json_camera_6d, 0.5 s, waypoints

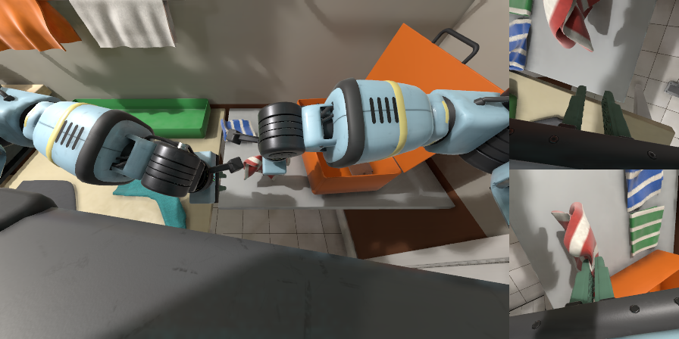R 41 -33 469, 0 11 99, -1 -99 11, 4. L -92 35 474, 19 16 97, 2 99 -17, 23. Base. Head 9 57. Camera 1306, 0 -54 -84
{"right": {"position": [0.041, -0.033, 0.469], "rotation": [-1.000, 0.013, -0.001, -0.013, -0.994, 0.112], "gripper": 0.004}, "left": {"position": [-0.092, 0.035, 0.474], "rotation": [0.982, -0.046, -0.183, 0.015, 0.986, -0.168], "gripper": 0.023}, "base": [0.000, 0.000, 0.000], "head": [0.160, 0.999]}

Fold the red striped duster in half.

{"right": {"position": [0.047, -0.047, 0.463], "rotation": [-1.000, 0.014, 0.000, -0.014, -0.998, 0.069], "gripper": 0.003}, "left": {"position": [-0.092, 0.035, 0.474], "rotation": [0.982, -0.046, -0.183, 0.015, 0.986, -0.168], "gripper": 0.023}, "base": [0.000, 0.000, 0.000], "head": [0.152, 0.984]}
